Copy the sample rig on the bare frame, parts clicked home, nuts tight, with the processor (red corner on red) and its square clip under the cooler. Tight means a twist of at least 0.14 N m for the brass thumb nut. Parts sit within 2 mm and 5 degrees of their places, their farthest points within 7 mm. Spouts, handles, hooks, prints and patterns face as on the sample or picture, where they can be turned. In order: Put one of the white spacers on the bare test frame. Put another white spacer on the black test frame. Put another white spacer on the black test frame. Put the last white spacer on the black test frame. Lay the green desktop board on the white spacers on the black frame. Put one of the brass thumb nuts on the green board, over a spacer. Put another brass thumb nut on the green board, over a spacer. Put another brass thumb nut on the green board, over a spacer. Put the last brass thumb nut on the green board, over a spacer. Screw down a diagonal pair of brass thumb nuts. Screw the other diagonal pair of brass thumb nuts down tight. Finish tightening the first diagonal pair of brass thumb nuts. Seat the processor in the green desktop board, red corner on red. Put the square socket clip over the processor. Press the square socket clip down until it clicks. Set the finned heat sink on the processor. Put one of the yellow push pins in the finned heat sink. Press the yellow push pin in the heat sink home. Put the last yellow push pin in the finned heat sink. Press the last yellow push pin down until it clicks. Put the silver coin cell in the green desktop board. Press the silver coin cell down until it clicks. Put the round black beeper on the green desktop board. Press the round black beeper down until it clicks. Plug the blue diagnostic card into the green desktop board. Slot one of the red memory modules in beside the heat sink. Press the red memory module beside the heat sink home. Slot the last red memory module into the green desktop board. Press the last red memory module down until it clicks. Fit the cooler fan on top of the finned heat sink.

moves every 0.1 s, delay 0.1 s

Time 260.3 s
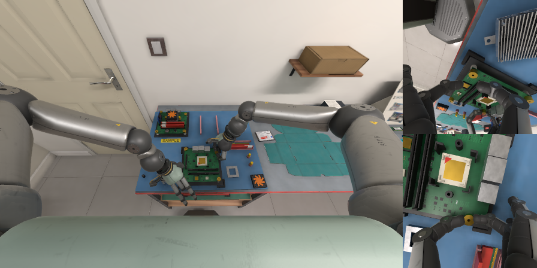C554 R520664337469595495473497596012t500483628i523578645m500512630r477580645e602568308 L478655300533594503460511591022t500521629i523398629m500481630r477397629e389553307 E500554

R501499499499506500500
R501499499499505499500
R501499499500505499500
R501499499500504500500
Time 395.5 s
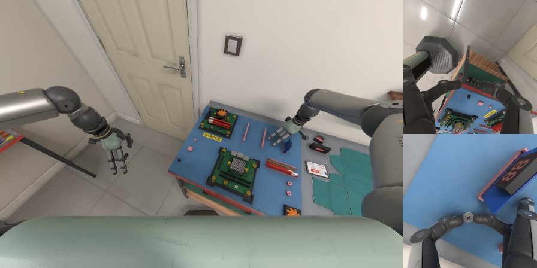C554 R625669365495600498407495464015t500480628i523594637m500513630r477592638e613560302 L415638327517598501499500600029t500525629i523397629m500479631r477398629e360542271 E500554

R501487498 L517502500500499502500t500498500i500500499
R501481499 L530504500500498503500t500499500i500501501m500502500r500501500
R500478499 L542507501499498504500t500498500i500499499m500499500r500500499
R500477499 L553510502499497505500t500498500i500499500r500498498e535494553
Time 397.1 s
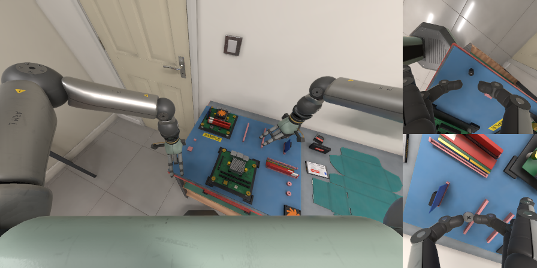C554 R598647346496600500401496485015t500480629i523594637m500513630r477587641e628545286 L468655329500600497489503599026t500523629i523397629m500480630r477397629e406546317 E500554

R445499461499513500500e497500504 L499500500
R444499461500513501500e496502506
R445500461500513501500e491504512
R446500461499513501500e487504518
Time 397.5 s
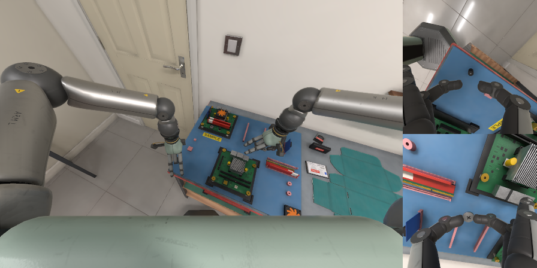C554 R574646330496600501400496504015t500480629i523594637m500513630r477587641e629545285 L468654329500600497489503599026t500523629i523397629m500480630r477397629e406545317 E500554

R445499461499513501500e481504524
R445499461500513500500e475503530
R445499461500513500500e466505535
R445499461499513500500e457507538
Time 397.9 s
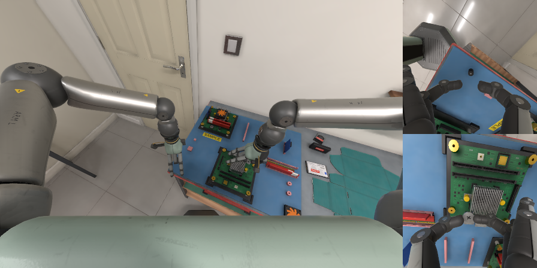C554 R551646314496600502403496523015t500480629i523594637m500513630r477587641e621547295 L468654329500600497489503599026t500523629i523397629m500480630r477397629e406546317 E500554

R448502462499512500500e452508537
R454507467500511501500e450506534 L500499499e500500500
R465515474500508501500e454502527
R482524485
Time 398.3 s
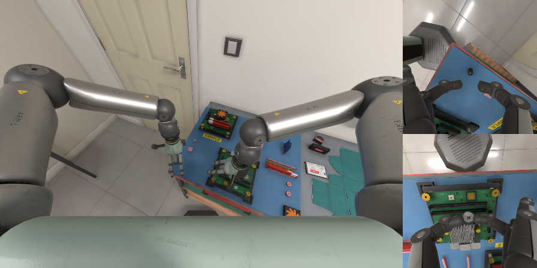C554 R530649299496600502408496539015t500480629i523594637m500513630r477587641e601550312 L468655329500600497489503599026t500523629i523397629m500480630r477397629e406545317 E500554

R494523496
R500520498500501501500
R501510499
R501504499500500500500
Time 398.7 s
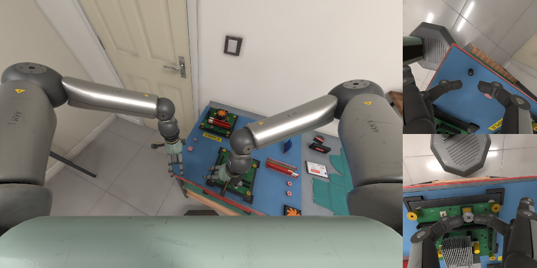C554 R527658297496600502409495541015t500480629i523594637m500513630r477587641e593555315 L468655329500600497489503599026t500523629i523397629m500480630r477397629e406546317 E500554

hold
hold
hold
hold
R500499499
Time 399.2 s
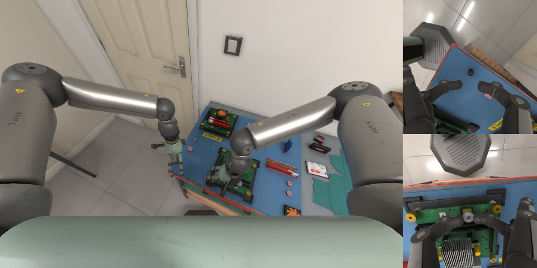C554 R527659297496600502409496541015t500480629i523594637m500513630r477587641e593556315 L468655329500600497489503599026t500523629i523397629m500480630r477397629e406546317 E500554

hold
L499499499
hold
L499500499
hold
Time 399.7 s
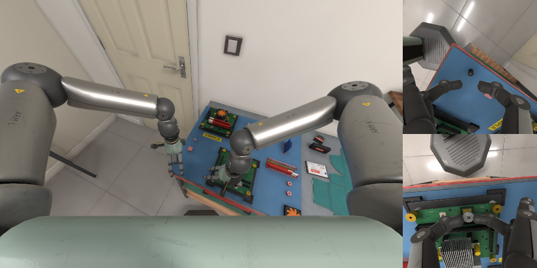C554 R527659297496600502409496541015t500480629i523594637m500513630r477587641e593556315 L468655329500600497489503599026t500523629i523397629m500480630r477397629e406546317 E500554

hold
R500500499500498500500 L500499499
R500500499500496500500
R501500500500494500500
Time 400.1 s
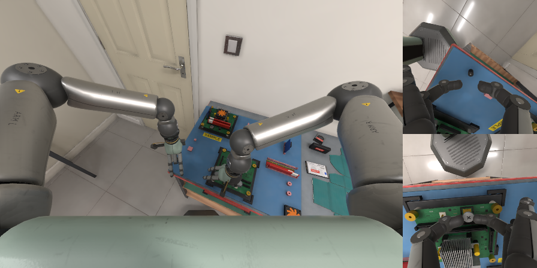C554 R527659297496600502408496539015t500480629i523594637m500513630r477587641e593556315 L468655329500600497489503599026t500523629i523397629m500480630r477397629e406546317 E500554

R501500500500491500500
R501500500499489499500
R501501500499490499500
R500502500500493500500
